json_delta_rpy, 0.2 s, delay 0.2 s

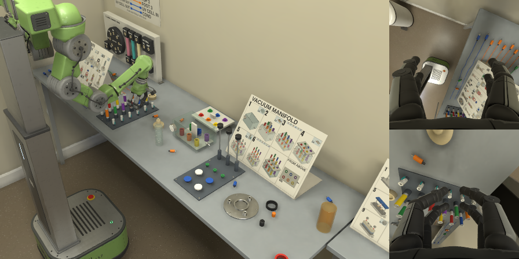R 401 -87 120, -12 22 -97, -91 -42 1, 21, tips 18 -18 147, 18 19 146, -18 19 147, -18 -19 147. L 121 687 284, 0 -1 -100, 95 32 0, 126, tips 18 74 147, 18 -74 147, -18 -74 147, -18 74 147. Base. Camera -469 -1647 1204, 51 64 -58, 78 -63 0

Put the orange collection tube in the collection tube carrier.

{"right": {"position": {"x": -31.2, "y": 33.0, "z": -2.4}, "rotation": {"roll": 1.5, "pitch": 0.8, "yaw": 3.4}}}
